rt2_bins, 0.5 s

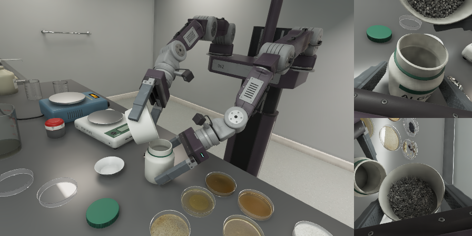R 763 32 172, 72 32 -61, 55 28 79, 99. L 719 55 36, 69 -48 -55, -57 -82 0, 104. Camera 1044 394 408, -69 -59 -41, -68 73 8

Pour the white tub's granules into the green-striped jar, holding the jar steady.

0 129 129 128 128 127 130 33 128 128 128 129 127 128 32
